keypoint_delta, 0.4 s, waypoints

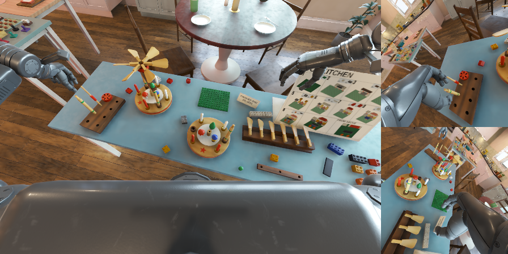R 380 373 375, 0 100 0, -91 0 42, 51, tips 15 14 124, 24 79 125, 6 80 125, -10 40 66, -21 39 60. L -507 439 433, 1 100 0, 45 0 -89, 31, tips 15 -24 124, 24 -70 125, 6 -70 125, -10 -40 66, -21 -39 60. Base. Head 0 62. Camera 705, 0 88 47, 100 0 0

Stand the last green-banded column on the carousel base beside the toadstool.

R500500500504500498497500502t500500500i500500500r500499499l500500500 L441546516512500504484500496t500500500i500499500r500500500l500500499 B500500500 E500498
